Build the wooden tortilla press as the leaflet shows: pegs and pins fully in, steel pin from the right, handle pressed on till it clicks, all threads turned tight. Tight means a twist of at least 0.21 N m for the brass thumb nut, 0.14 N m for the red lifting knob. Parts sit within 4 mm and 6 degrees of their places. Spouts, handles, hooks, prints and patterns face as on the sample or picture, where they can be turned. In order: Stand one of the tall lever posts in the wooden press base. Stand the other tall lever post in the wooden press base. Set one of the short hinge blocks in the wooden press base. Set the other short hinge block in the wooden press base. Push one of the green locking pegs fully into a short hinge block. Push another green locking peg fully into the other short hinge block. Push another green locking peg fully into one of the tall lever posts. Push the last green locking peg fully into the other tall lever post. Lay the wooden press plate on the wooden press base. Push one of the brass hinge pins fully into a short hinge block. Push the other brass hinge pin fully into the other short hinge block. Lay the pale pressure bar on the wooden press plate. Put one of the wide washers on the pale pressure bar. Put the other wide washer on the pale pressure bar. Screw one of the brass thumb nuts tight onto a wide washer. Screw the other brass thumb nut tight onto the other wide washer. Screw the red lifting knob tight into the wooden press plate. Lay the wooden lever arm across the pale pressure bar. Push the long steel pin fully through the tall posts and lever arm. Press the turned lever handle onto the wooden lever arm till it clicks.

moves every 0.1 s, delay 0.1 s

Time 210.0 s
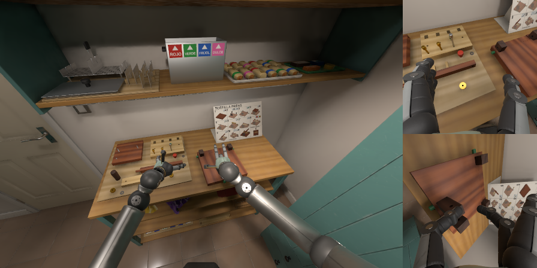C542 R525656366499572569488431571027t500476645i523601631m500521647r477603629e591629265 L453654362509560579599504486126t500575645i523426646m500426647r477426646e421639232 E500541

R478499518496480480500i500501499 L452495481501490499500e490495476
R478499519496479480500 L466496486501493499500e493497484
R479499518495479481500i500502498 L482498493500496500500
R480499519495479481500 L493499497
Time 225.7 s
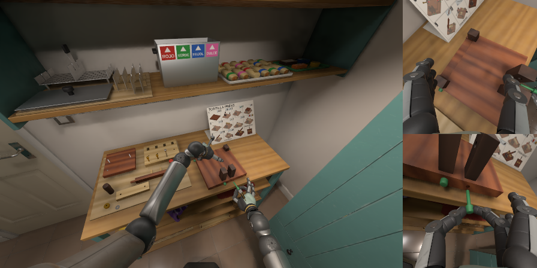C542 R555690343491549587582455534008t500486644i523578645m500512646r477579645e565637206 L517657385538574555574511434126t500575645i523426646m500426647r477426646e451630275 E500541

L524537508500513500500
L511535504500510500500
L503525501500507499500
L499512500500503499500
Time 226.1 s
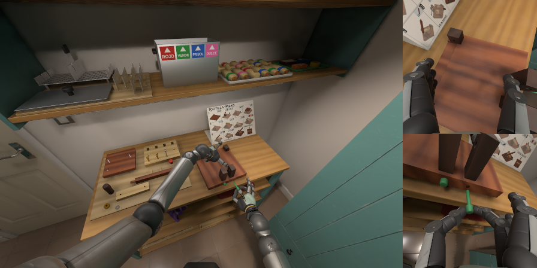C542 R555690343491548587583454534008t500486644i523578645m500512646r477579645e565637205 L527671388547575547561511422126t500575645i523426646m500426647r477426646e456623283 E500541

L498504499
hold
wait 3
R499499499 L498499499
L498499499
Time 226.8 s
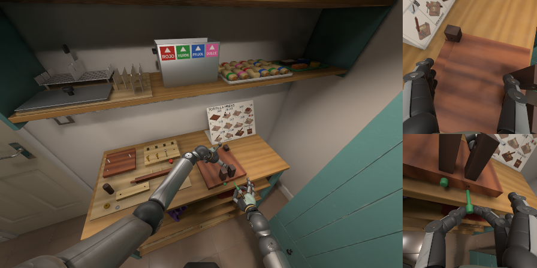C542 R555690343491548587582454534008t500486644i523578645m500512646r477579645e565637205 L527673389548575546560510421126t500575645i523426646m500426647r477426646e456622284 E500541

hold
R499499499
hold
R499499500 L499500499
R498500502499501503500 L499505498
R497502504499503506500 L498510497
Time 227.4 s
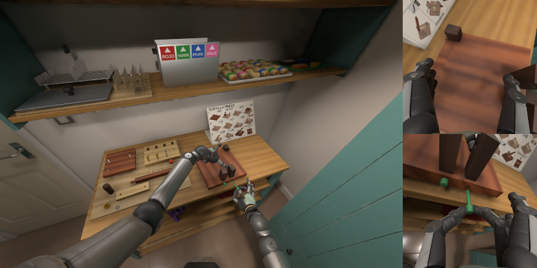C542 R554690343491548587582454533008t500486644i523578645m500512646r477579645e565637205 L527674389548575546560510421126t500575645i523426646m500426647r477426646e456622284 E500541

R497503505499504506500 L498515497
R497502505499504506500 L499516497
R498500503 L499513497
L499508498
